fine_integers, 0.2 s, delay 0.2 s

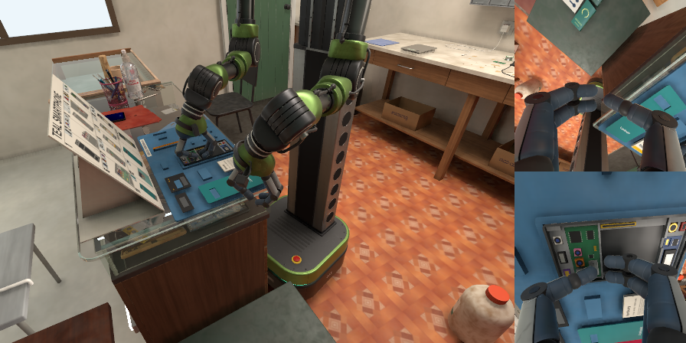R 486 -24 11, -8 2 -100, -97 21 8, 9, tips 0 -12 126, 12 13 131, -12 13 131. L 534 286 56, 0 0 -100, 41 -91 0, 8, tips 0 13 129, 12 -12 131, -12 -11 131. Base. Camera 862 657 501, -54 -60 -59, -73 69 -3
48642,-2436,1058,19401,-24093,-960,864,0,-1228,12618,1151,1349,13124,-1152,1343,13080,53362,28558,5643,30687,6582,-54,766,0,1318,12950,1152,-1175,13065,-1151,-1141,13051,0,0,0

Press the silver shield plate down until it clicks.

48310,-2387,1279,19335,-24016,-1033,1782,0,-2142,13396,1151,1343,13113,-1152,1428,13093,52922,27498,5678,30693,6582,-58,766,0,1317,12943,1151,-1150,13050,-1151,-1166,13066,11,-11,-1
